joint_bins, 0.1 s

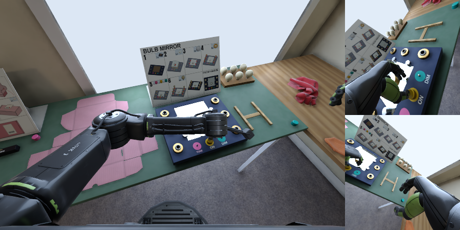R joints 78 106 -62 111 102 -67 -5, 357 -483 303, -1 1 -100, 98 19 -1, 45, tips 15 17 124, 24 77 125, 6 77 125, -10 40 66, -21 39 59. L joints 63 -5 -89 86 27 -81 74, 430 -173 66, 0 1 -100, -95 31 0, 35, tips 14 -21 124, 24 -72 125, 6 -72 125, -10 -41 64, -22 -39 59. Torso joints 428. Base. Head 0 52. Camera 97 -4 610, 62 0 -78, 0 -100 0

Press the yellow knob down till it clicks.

128 128 128 128 128 128 128 119 128 128 128 128 128 128 128 128 128 128 128 128 128 128 128 127 128 127 127 127 129 128 92 128 128 128 128 128 128 128 128 128 128 129 129 128 128 128 128 128 128 128 128 128
